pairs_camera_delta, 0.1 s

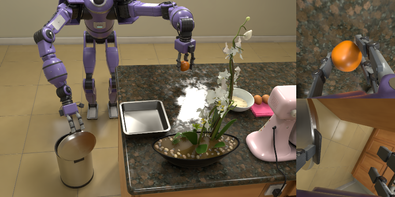R -420 195 1678, 31 95 -2, 38 -14 -91, 128. L 203 -185 1631, 2 79 61, 83 -36 44, 57. Camera 1916, 7 -76 -65

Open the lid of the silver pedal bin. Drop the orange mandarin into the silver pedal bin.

R: position x=+2 y=+2 z=-3 rotation rx=-0.2 ry=-0.3 rz=+0.4 | L: position x=+0 y=-4 z=-3 rotation rx=+0.1 ry=+0.0 rz=+0.1 grip=-4
